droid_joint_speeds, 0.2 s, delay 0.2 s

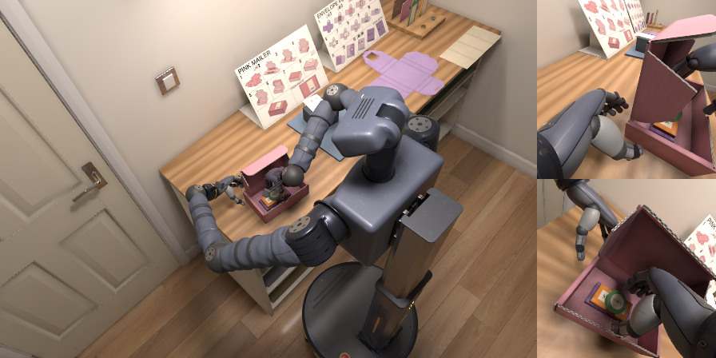R joints 81 7 -113 109 39 -88 120, 437 42 907, 0 0 -100, 99 -12 0, 62, tips 15 8 125, 21 85 125, 4 85 126, -13 85 121, -27 88 109. L joints 47 33 -57 62 110 -67 -32, 536 125 877, -50 -41 -77, -63 78 0, 72, tips 15 -4 124, 21 -90 125, 4 -90 126, -13 -91 121, -27 -93 108. Torso joints 770. Base. Camera -248 535 2184, 48 -33 -82, -68 -73 -11

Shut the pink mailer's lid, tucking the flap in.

[0.24, -0.08, 0.45, 0.25, 0.54, -0.35, -0.03, 0.35, 0.000, 0.000, 0.000, 0.000, 0.000, 0.000, 0.000, 0.000, 0.000, 0.000, 0.000, 0.000, 0.000, 0.000, 0.000, 0.00, 0.00, 0.00, 0.01, -0.01, 0.01, 0.02, 0.25, 0.000, 0.000, 0.000, 0.000, 0.000, 0.000, 0.000, 0.000, 0.000, 0.000, 0.000, 0.000, 0.000, 0.000, 0.000, -0.002, 0.000, 0.000, 0.00]
